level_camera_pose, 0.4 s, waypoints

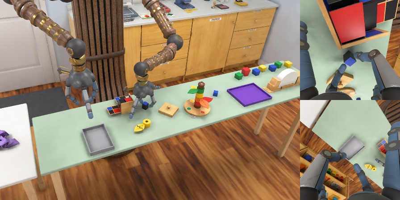R -291 813 1038, 0 100 0, 91 0 41, 38, tips 0 -29 178, 143 0 160, 0 29 179, -146 0 158. L 17 1039 1322, 12 98 17, -81 -1 58, 41, tips 0 30 179, 146 0 157, 0 -31 179, -145 0 159. Base. Camera 1080, 3 61 79, 100 -4 0
R427703509500600500591500541038t500500500i500500500m500500500r500500500 L504760581512598517419499558041t500500500i500500500m500500500r500500500 B500500500

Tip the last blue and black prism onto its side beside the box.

R427703509500600500591500541039i504500496m500499500 L504760581513598517420500560027t500494499i500500501m500507499r499500499
